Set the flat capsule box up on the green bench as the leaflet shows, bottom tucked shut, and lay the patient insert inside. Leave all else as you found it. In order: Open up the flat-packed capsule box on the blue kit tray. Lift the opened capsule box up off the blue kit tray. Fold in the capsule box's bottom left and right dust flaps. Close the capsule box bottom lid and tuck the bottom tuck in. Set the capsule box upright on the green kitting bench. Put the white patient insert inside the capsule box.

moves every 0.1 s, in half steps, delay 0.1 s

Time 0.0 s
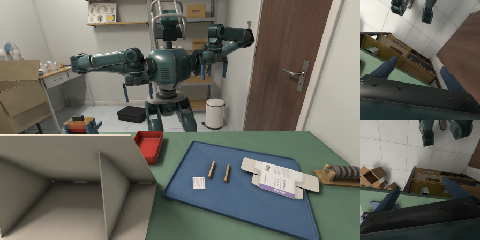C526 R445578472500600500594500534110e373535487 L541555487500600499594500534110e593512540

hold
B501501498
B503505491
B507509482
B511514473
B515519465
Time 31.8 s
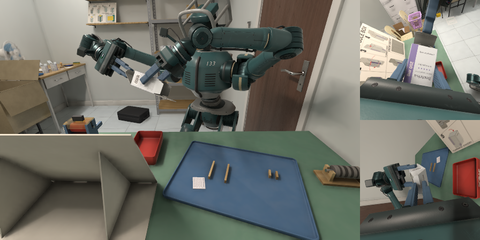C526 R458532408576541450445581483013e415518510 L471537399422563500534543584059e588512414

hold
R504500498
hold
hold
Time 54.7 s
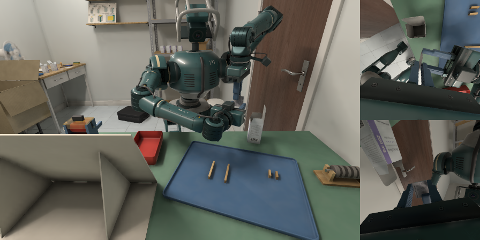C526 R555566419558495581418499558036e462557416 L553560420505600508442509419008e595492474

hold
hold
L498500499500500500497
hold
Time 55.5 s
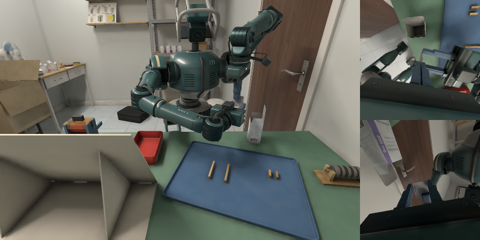C526 R555566419558495581418499558045e462557416 L552560419505600508442510419002e595492474

hold
R494500492
R484500476
R471502460 L503500500498498499500
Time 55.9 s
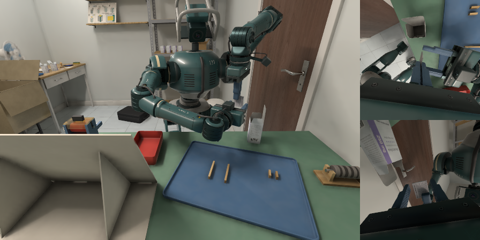C526 R555566418558495581418499558052e462557416 L552560420505600508442509419002e595492474

R464504449 L511502499497494500500
R468504458 L538504495495480503500e535504511
R483502480501500498500 L574508492491460505500e569512521
L589510490489454504500e582520524
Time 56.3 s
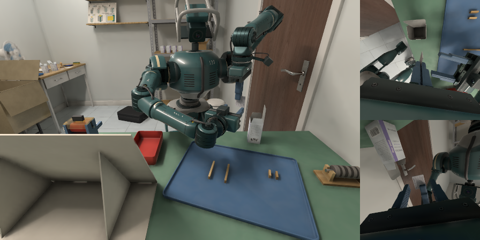C526 R548567410558495581419500558052e463558416 L558560419503600506450506413002e602493476

L573508490489462504500e570524519
R499500502 L545506493493476502500e545518511
Le519508505
L503500500
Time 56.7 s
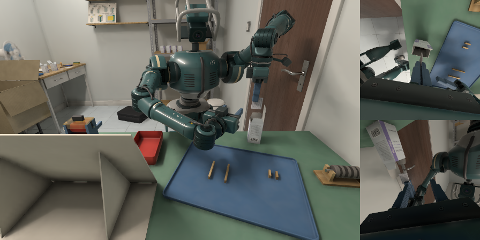C526 R548567410558494581419500558052e462558416 L571562417500600500473499404002e612496479

hold
hold
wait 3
L504510498502500501500
L508522496500502503500
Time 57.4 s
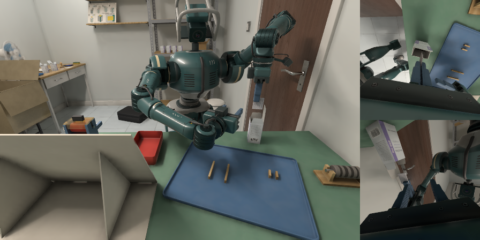C526 R548567410558494581419500558052e462558416 L571562417500600500472500404002e612497479

L511542496499502504500
L507556498496500505500e528530492
L503566497493500505500e533538488
L501568496492500504500e525534489
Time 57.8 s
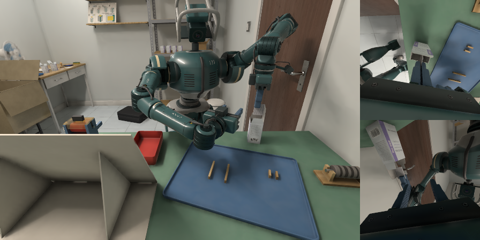C526 R548567410558494581419500558052e462558416 L573571416497600498472498404002e617502477

L499566494490500502500
L497568495489500504500e519530490
L497568495489500504500e524540486
L498564493489500504500
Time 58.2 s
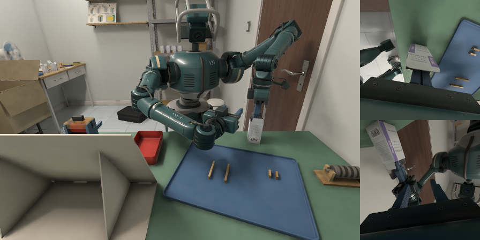C526 R548567410558494581419500558052e462558416 L572585415494599491472490405002e621509474

L498546493
L500526497497500500500
L500514500
L500510500
